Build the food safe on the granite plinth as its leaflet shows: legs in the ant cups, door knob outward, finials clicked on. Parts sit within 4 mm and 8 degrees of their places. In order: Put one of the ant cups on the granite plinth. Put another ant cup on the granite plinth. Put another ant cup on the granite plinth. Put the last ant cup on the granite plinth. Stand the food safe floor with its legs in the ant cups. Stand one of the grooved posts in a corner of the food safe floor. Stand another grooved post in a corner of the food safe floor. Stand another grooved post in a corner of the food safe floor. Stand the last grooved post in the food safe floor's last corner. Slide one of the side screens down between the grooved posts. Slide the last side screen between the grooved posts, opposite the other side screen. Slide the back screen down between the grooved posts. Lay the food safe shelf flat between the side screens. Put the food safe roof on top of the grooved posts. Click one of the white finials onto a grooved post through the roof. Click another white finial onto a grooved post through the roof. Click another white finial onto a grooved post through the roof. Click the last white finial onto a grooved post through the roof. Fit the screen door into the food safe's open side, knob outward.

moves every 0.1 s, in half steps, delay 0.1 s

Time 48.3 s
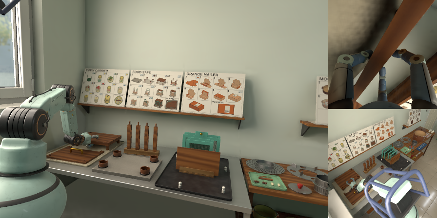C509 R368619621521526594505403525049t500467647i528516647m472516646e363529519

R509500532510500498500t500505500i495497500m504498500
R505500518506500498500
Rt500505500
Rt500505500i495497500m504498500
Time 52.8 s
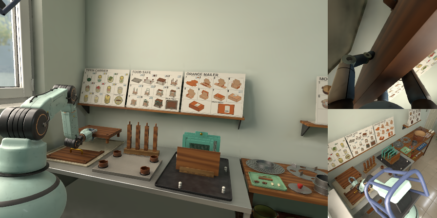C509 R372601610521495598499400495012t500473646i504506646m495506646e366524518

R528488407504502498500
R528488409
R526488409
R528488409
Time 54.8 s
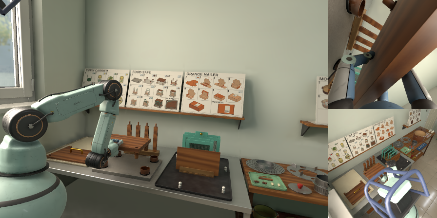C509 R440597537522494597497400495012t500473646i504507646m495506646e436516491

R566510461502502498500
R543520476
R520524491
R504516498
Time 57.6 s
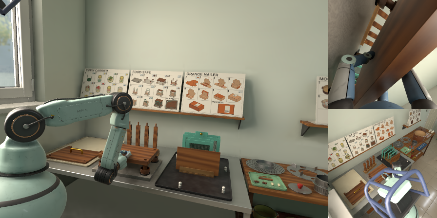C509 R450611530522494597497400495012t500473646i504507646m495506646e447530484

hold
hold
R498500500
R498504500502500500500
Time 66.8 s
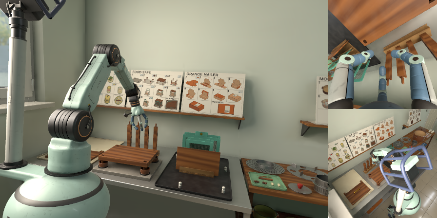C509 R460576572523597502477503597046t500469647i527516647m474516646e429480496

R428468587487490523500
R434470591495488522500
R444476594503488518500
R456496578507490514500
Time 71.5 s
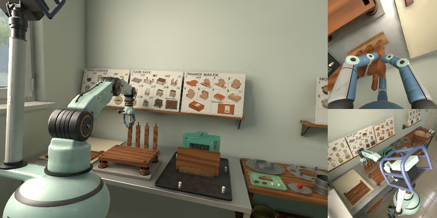C509 R437583604499600500464500593015t500481645i504501644m481512646e427512518

R490460465t500516492i485492489m519486489
R481452439500502500500t500515493
R474446417
R470446403500504500500
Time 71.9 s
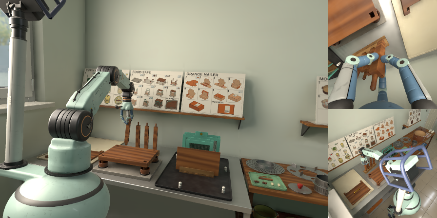C509 R433573591499600501465499593014t500481645i503501644m481512646e425492507

R469452398
R467460394498502500500i486493491
R467470394498502500500
R465480392498502500500
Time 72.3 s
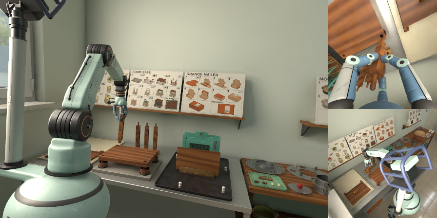C509 R426565568500600501467499594014t500481645i503501644m481512646e421471487

R465486392498504500500
R465486392
R467486392496502500500t500516492m519485488
R467488392
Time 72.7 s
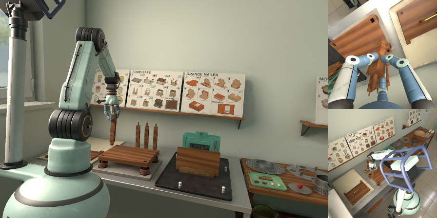C509 R419562544500600501469499595014t500481645i503501644m481512646e418460466

R469490400498502502500
R475500427498502502500
R484514453498502500500
R493524482
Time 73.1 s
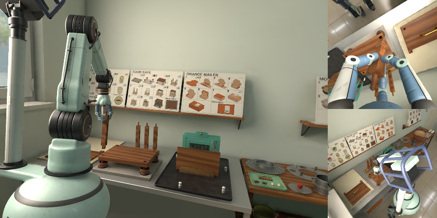C509 R414563527500600501470499595014t500481645i503501644m481512646e417456452

R498526496
R500516500
hold
R500500500i487494491m519484488
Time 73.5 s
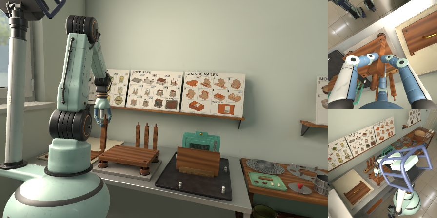C509 R413566526500600500470500595014t500481645i503501644m481512646e417456454

hold
hold
R498502502498502498500
R494504502498506496500
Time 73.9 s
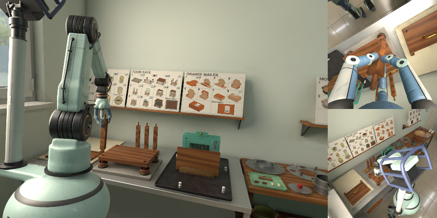C509 R413566526500600500471500596014t500481645i503502644m480512646e417456455

R492506504500508494500
R492506504500508492500
R490506504498508492500
R494508502498506494500i488495492m519484488
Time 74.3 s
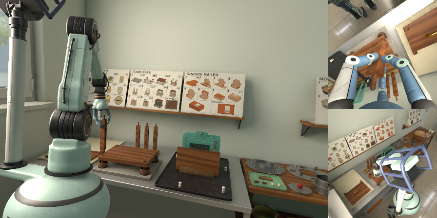C509 R411568527506600499477502597014t500481645i503501644m480512646e416457457

R498510500
R500510498
R500510500
R500510500
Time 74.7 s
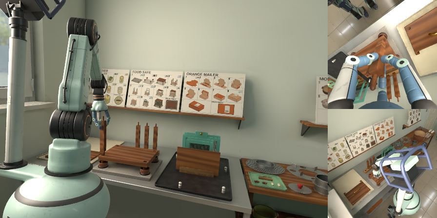C509 R411570527507600499478503597014t500481645i503502644m480511646e415457459

R500510500
R500500500
Ri489495494
hold
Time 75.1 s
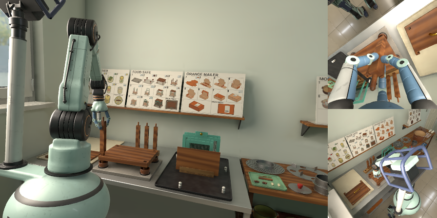C509 R411571527507600499478503597014t500481645i503502644m480512646e415457459

R500500500
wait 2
R500492500
R500484500
R500486500
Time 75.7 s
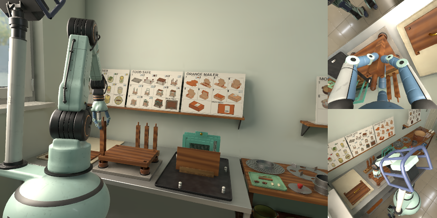C509 R411569527507600499478503597014t500481645i503502645m480511646e415457458

hold
hold
hold
hold
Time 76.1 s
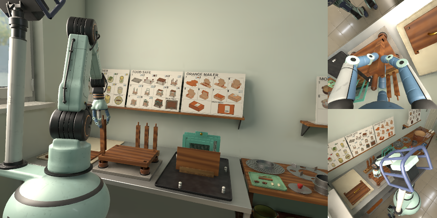C509 R411568527507600499478503597014t500481645i503502645m480511646e415457457

R500500500502500502500
R500502500504500504500t500517491i489495493m519483487
R500504498
R500506500502498500500
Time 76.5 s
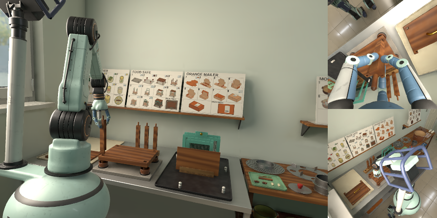C509 R411569527505600500478501597014t500481645i503502645m480511646e416457456

R500510500
R500512498500500500500
R500512500
R500510500
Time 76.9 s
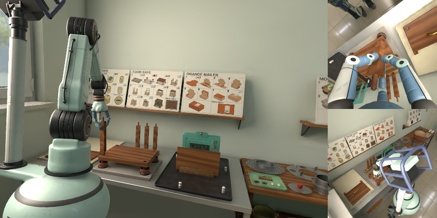C509 R411571527505600501477500597014t500481645i503502645m480511646e416457458

R500510500
R500510500
R500510500
R500510500
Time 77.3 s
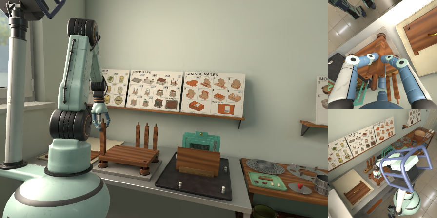C509 R411573527505600501477500597014t500481645i503502645m480511646e416457459

R500510500
R500512500
R500512498
R500510498
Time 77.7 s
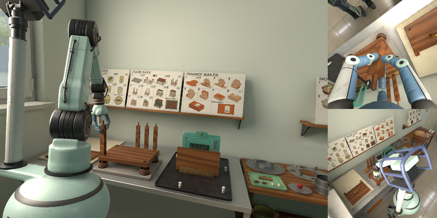C509 R411576527505600501477500597014t500481645i503502645m480511646e415458461

Ri490495494
R500498500
hold
hold
